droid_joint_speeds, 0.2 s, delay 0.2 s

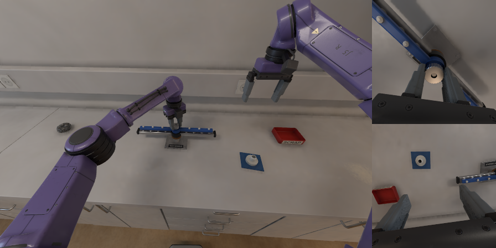R joints 126 39 82 71 53 147 155, 537 -253 333, 0 0 -100, 0 100 0, 94. L joints 93 9 97 52 -51 -121 -62, 623 57 118, 0 0 -100, 56 -83 0, 34. Torso joints 750. Base. Camera 133 0 573, 74 1 -67, 1 -100 0

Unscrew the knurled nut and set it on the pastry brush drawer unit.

[0.01, -0.01, -0.01, -0.01, 0.00, 0.01, -0.01, 0.00, 0.20, -0.02, -0.40, -0.02, 0.26, 0.24, 2.05, 1.00, -0.003, 0.000, 0.000, 0.00]
